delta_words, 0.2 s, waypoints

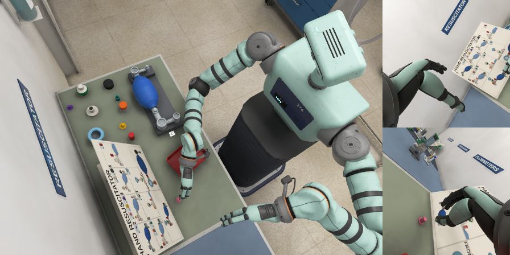R 57 1071 182, -22 89 -39, 1 -40 -92, 25, tips 13 20 105, 20 57 105, 5 58 105. L 199 791 60, -36 91 -21, 91 39 12, 81, tips 13 10 103, 20 -89 104, 6 -89 105. Base. Camera 1156, 8 92 38, 100 -8 0

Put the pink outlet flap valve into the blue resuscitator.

R right 0 tipaway 0 close 17t500504499i500498499m500498499 L right 0t500500500i500500500
